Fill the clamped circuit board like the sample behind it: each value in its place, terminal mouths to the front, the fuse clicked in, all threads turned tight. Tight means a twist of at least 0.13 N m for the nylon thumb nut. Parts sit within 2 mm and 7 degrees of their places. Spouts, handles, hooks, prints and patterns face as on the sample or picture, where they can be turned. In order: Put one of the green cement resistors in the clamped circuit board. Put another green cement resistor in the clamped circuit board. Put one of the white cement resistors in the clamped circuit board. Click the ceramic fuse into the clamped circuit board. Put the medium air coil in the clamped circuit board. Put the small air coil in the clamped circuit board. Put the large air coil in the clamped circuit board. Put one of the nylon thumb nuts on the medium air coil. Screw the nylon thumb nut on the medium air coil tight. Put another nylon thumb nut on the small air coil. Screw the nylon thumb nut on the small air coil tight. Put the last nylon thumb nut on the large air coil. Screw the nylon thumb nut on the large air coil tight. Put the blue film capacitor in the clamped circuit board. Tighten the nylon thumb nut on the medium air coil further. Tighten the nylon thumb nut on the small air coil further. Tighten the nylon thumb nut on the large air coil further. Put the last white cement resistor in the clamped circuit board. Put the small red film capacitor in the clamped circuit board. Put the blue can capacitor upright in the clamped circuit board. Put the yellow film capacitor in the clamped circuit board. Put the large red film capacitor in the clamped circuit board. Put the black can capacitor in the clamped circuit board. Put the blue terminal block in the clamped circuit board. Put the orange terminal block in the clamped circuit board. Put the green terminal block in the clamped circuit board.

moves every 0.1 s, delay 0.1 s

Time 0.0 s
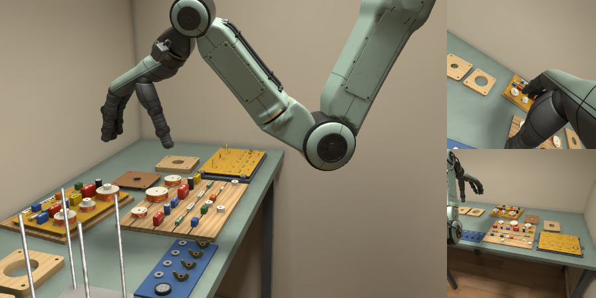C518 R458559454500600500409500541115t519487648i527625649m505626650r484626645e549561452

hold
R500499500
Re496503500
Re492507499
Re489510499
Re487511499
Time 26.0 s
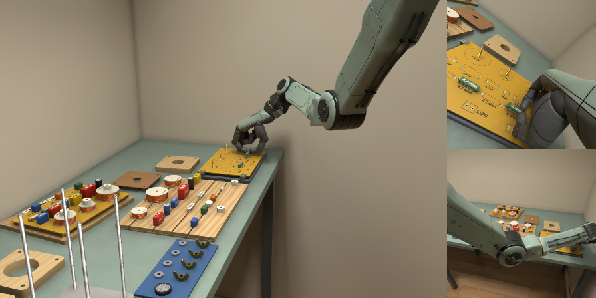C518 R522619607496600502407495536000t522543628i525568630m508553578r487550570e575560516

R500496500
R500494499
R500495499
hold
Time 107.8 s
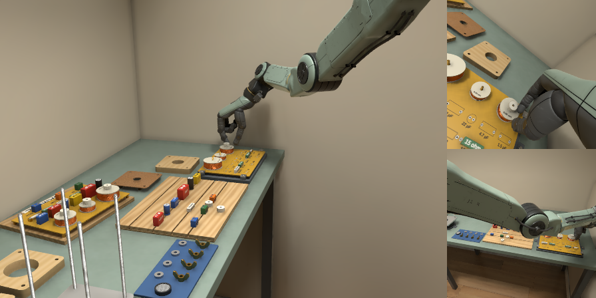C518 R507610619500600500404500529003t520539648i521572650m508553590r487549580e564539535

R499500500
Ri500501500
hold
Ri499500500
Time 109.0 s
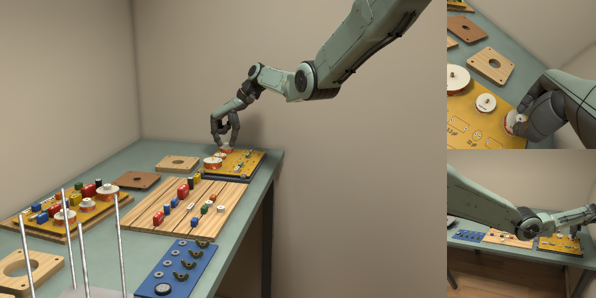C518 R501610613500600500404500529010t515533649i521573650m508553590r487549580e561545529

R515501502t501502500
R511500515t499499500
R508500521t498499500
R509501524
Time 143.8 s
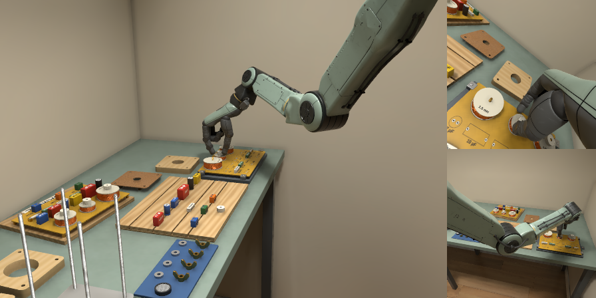C518 R496610592500600500404500529005t519538649i521573650m508553589r487548580e563562510

R512501514t500501500
R509500522
R509500524t498499500
R505500522i499495499
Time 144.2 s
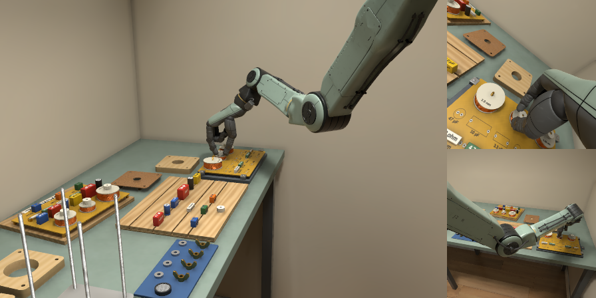C518 R499611596500600500404500528005t521540649i522577651m508553589r487548580e564559514

R493501514i500493499
R486500500i500497499
R488499485i500499500
R492499478i500501500
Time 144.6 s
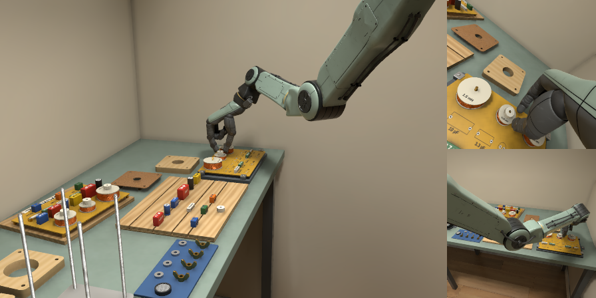C518 R497611601500600500404500529003t518539649i521571650m508553589r487548580e562556517

R492500476t504501500
R497501478t509503500
R506503483t511508500
R512502498t505504500
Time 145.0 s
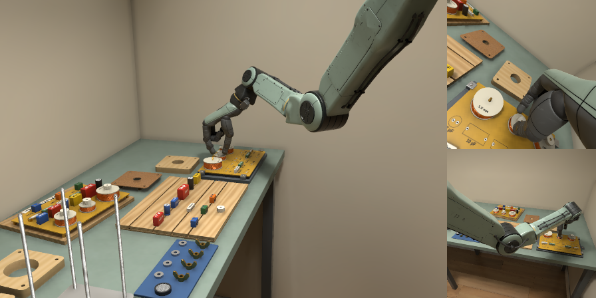C518 R496610592500600500404500529005t518538649i521572650m508553589r487548580e563562510

R512500514t501500500
R509499522
R509500524
R506500525
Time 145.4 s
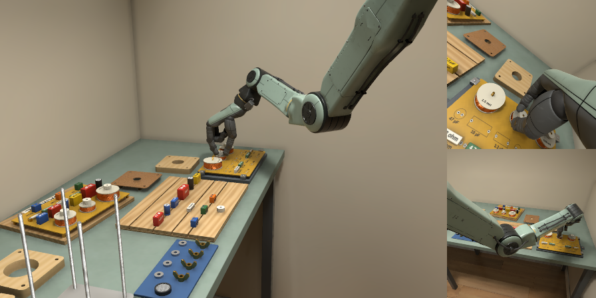C518 R499611595500600499404500528004t520540649i522575651m508553589r487548580e564560513

R494501515t499500500i499493498
R486500501
R487499485i500499500
R491499478i500501500
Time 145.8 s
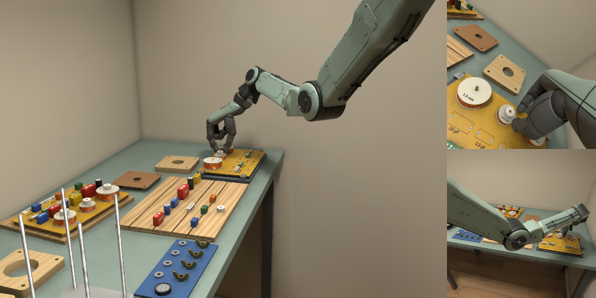C518 R497611601500600500404500529004t519539649i521572650m508553589r487548580e562556517

R492500476t504501500
R497501477t509503500
R507503483t511508500
R512502498t506505500
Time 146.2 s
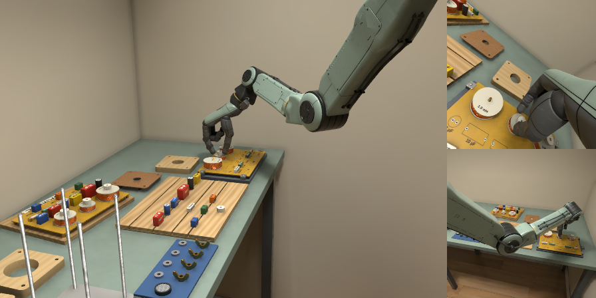C518 R496611592500600500404500529005t518538649i521573650m508553590r487548580e563562510

R511500513t502501500
R509499522t500499500
R509500524t498499500
R511500522i499496500
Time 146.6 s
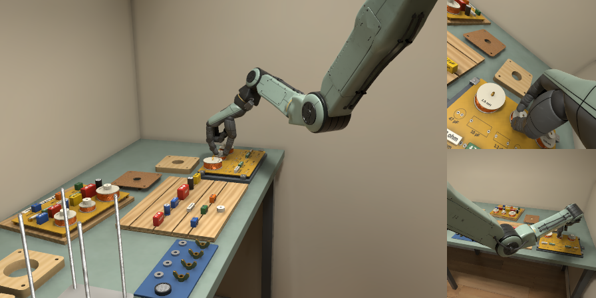C518 R499611597500600500404500528006t521540649i521578651m508553589r487548580e564558516

R508500511i500493499
Ri500496500
R499500499
Ri500501500
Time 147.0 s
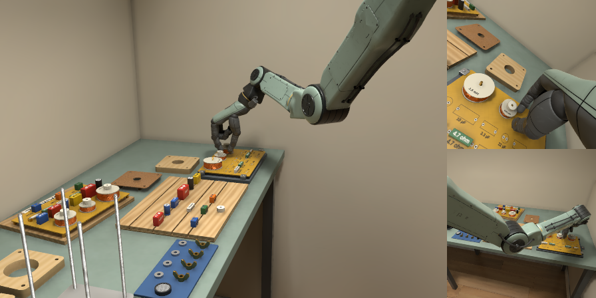C518 R502611601500600500404500529003t519540649i521571650m508553589r487548580e564557518

hold
R498500500
R491500502
R483500502
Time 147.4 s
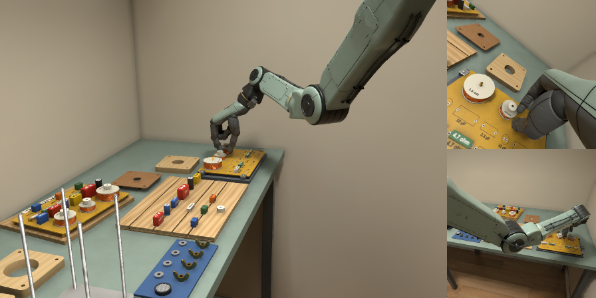C518 R501611601500600500404500529003t519540649i521572650m508553590r487548580e563556518

R485500493
R492500483
R494500477
R493500475t508502500
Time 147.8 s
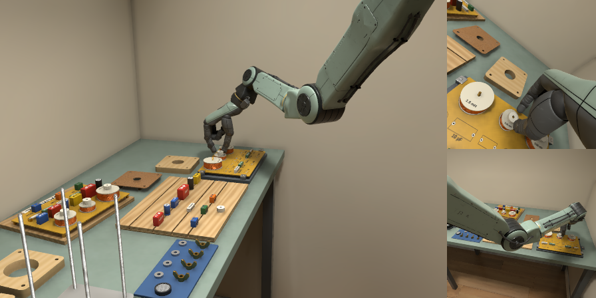C518 R496610598500600501404500529006t510537648i521572650m508553590r487548580e562558515

R501502479t510505500
R511502490t511508499
R514501506t503502500
R510500518t500499500
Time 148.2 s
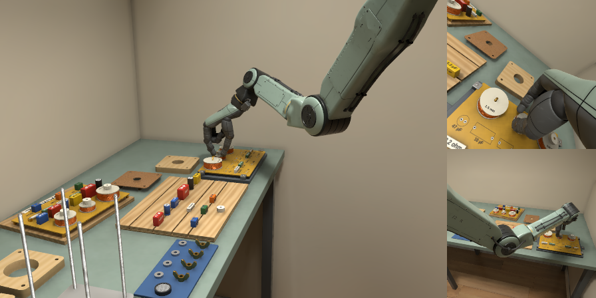C518 R497611592500600501404500529003t520540649i521572650m508553590r487548580e564562510

R507500523t498499500
R508500526
R501501520t499500500
R489500509i500495499
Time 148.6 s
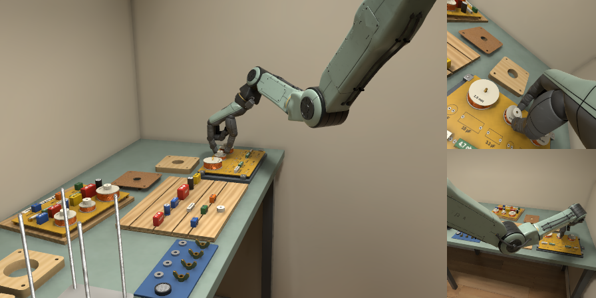C518 R500611601500600500404500528004t520540649i521574651m508553589r487548580e563556519

R486499493i500499500
R489499480
R492500476
R493501476t507502500
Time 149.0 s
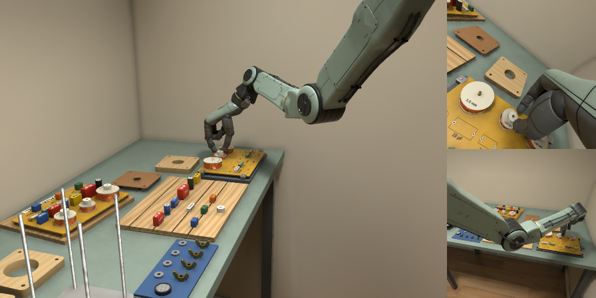C518 R496610599500600501404500529005t513538648i521572650m508553589r487548580e562557517

R502503480t510505500
R511503490t510508499
R512500506t502502500
R510500519
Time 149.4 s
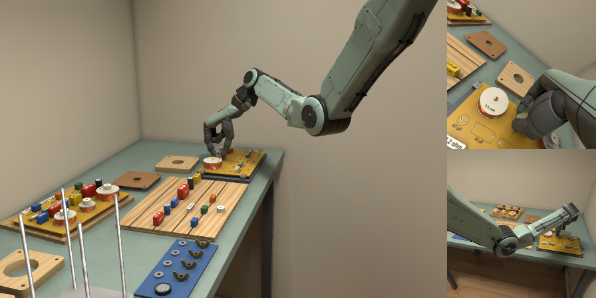C518 R498611592500600500404500529003t521540648i521573650m508553589r487548580e564562511

R508500523t498499500
R509500525
R501501520
R489500509i500495498
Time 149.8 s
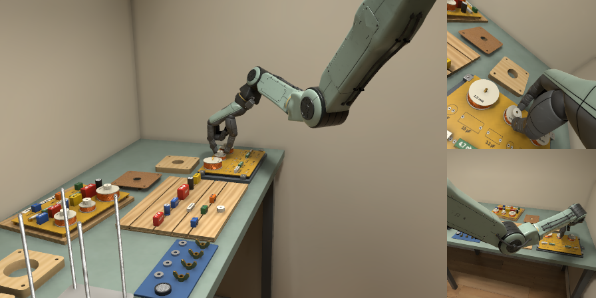C518 R500611600500600500404500528005t520540649i521576651m508553589r487548580e564557517

R486499492i500499499
R489499480
R492500476i500501501
R493501476t507502501
